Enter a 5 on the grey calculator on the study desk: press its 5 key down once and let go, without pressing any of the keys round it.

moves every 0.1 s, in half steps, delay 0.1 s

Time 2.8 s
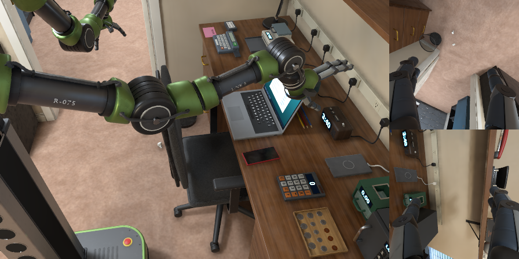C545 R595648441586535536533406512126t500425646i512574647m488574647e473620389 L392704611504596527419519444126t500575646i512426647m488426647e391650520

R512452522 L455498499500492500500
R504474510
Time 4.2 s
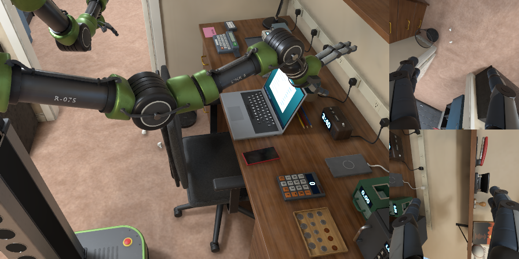C545 R597640445588526539524404511126t500425646i512574647m488574647e473619391 L384704611503596527422519440126t500575646i512426647m488426647e388650520

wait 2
R497502497 L497502497
R497510497e502510501 L497508497e502510501
R497520497e502520501 L499518497e501520503
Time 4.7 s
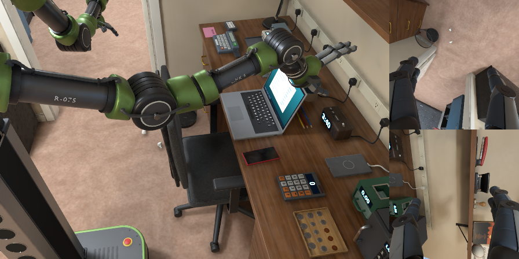C545 R597640445588526539524404511126t500425646i512574647m488574647e473619391 L384704611503596527422519440126t500575646i512426647m488426647e388650520

R497530497e502530501 L499528497e501532503
R497536497e502538501 L499536497e501538503
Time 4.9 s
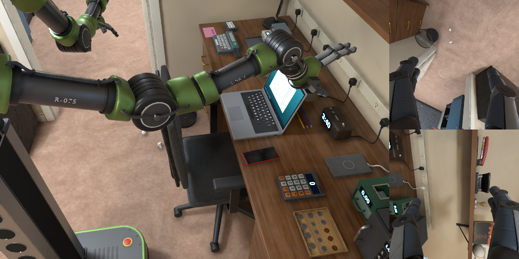C545 R597642445588526539524404511126t500425646i512574647m488574647e473620391 L384706611503596527422519440126t500575646i512426647m488426647e388651520

R497544497e502544501 L499546497e501546503
R497554497e502552501 L499554497e501552503
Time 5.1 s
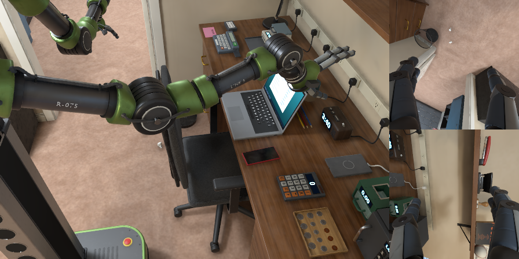C545 R597644445588526539524404511126t500425646i512574647m488574647e473623391 L384708611503596527422519440126t500575646i512426647m488426647e388654520

R497562497e502556501 L499562497e501558503
R497570497e502560501 L499570497e501560503
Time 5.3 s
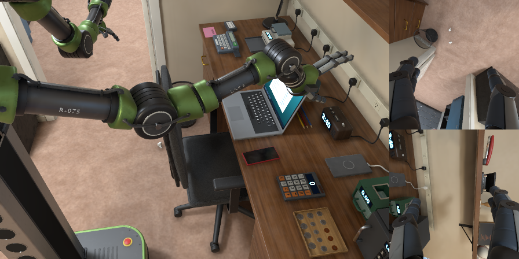C545 R597648445588526539524404511126t500425646i512574647m488574647e473627391 L384712611503596527422519440126t500575646i512426647m488426647e388658520

R497568497e502560501 L499568497e501560503
R497566497e502560501 L497566497e501560503
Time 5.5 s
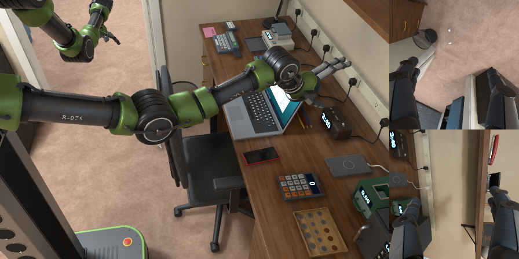C545 R597654445588526539524404511126t500425646i512574647m488574647e473632391 L384718611503596527422519440126t500575646i512426647m488426647e388662520

R497564497e502558501 L497564497e501560503
R497562497e502558501 L497562497e501560503
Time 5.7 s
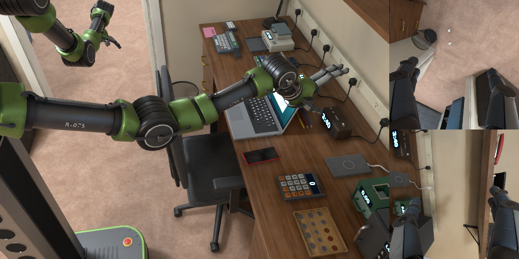C545 R597659445588526539524404511126t500425646i512574647m488574647e473636391 L384723611503596527422519440126t500575646i512426647m488426647e388667520

R497560497e502558501 L497562497e501560503
R497560497e502558501 L499560497e501560503
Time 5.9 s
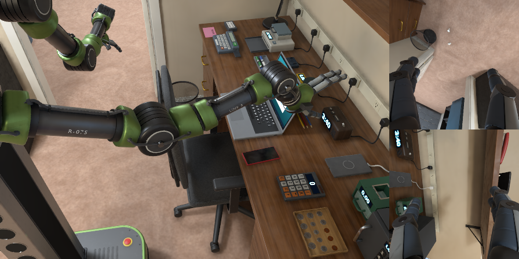C545 R597665445588526539524404511126t500425646i512574647m488574647e472644391 L384729611503596527422519440126t500575646i512426647m488426647e388674520

R497560497e502558501 L499560497e501560503
R496558498e502556501 L498558499e501560503
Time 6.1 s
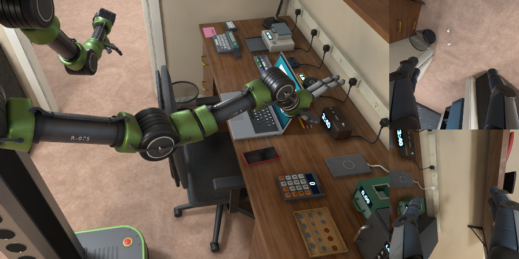C545 R597669445588526539524404511126t500425646i512574647m488574647e472646391 L384733611503596527422519440126t500575646i512426647m488426647e388677520

R496558498e502556501 L498558499e501560503
R496556498e502556501 L498556499e501560503
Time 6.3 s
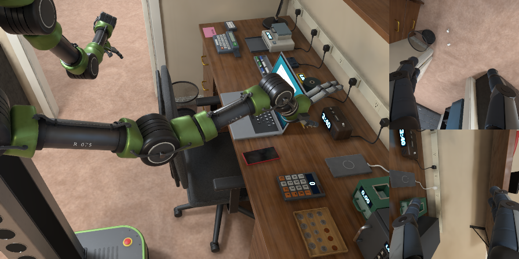C545 R597675445588526539524404511126t500425646i512574647m488574647e472653391 L384739611503596527422519440126t500575646i512426647m488426647e388684520

R499558497e502556501 L499560497e501560503
R499558497e502556501 L499558497e502560501
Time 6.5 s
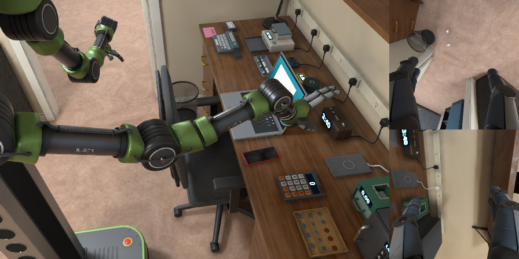C545 R597678445588526539524404511126t500425646i512574647m488574647e472655391 L384742611503596527422519440126t500575646i512426647m488426647e388686520

R499560497e502556501 L499560497e502560501
R497558497e502558501 L499558497e502560501
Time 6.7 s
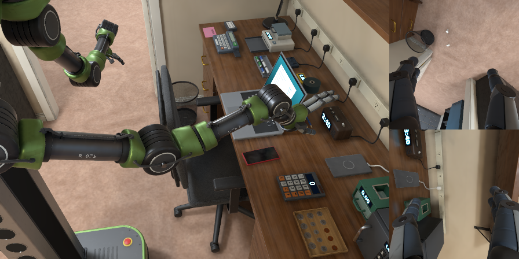C545 R597683445588526539524404511126t500425646i512574647m488574647e473660391 L384747611503596527422519440126t500575646i512426647m488426647e388691520

R497560497e502558501 L499560497e501560503
R497558497e502558501 L499558497e501560503
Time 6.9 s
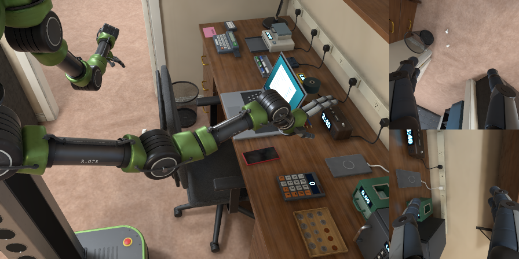C545 R597687445588526539524404511126t500425646i512574647m488574647e473665391 L384752611503596527422519440126t500575646i512426647m488426647e388695520

R497562497e502558501 L499560497e501560503
R497558497e502558501 L498558499e501560503
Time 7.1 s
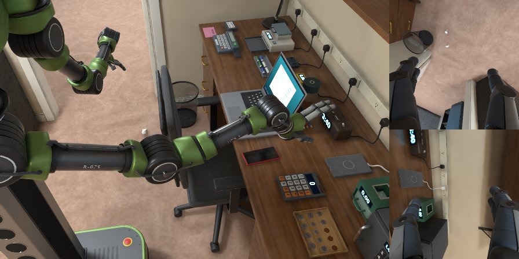C545 R597692445588526539524404511126t500425646i512574647m488574647e473669391 L384756611503596527422519440126t500575646i512426647m488426647e388700520

R497560497e502558501 L498560499e501560503
R497560497e502558501 L496560498e501560503
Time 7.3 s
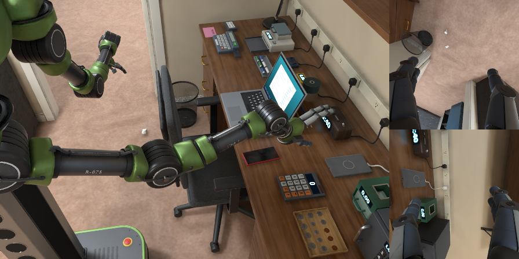C545 R597697445588526539524404511126t500425646i512574647m488574647e473674391 L384761611503596527422519440126t500575646i512426647m488426647e388705520

R498558499e502558501 L497558497e502560501
R498558499e502558501 L499558497e502560501
